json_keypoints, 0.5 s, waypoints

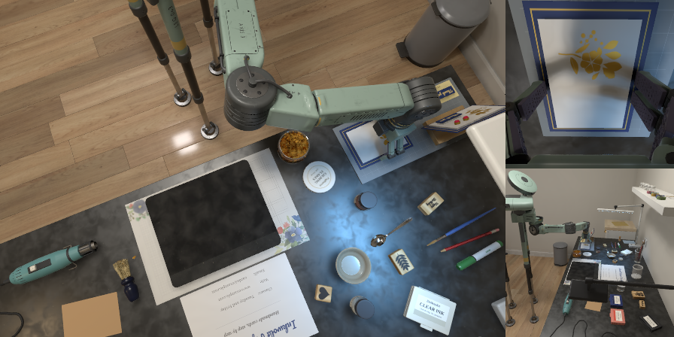R 733 53 18, 0 0 -100, 94 -34 0, 108. Base. Camera 710 -404 886, -18 16 -97, 70 72 -1
{"arm": {"points": [733.3, 52.9, 137.6, 673.1, 74.6, 17.7, 793.3, 31.3, 17.5]}, "base": [0.0, 0.0, 0.000]}

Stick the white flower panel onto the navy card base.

{"arm": {"points": [733.1, 50.1, 151.6, 673.2, 71.8, 31.5, 793.3, 28.5, 31.7]}, "base": [0.4, 0.5, 0.000]}
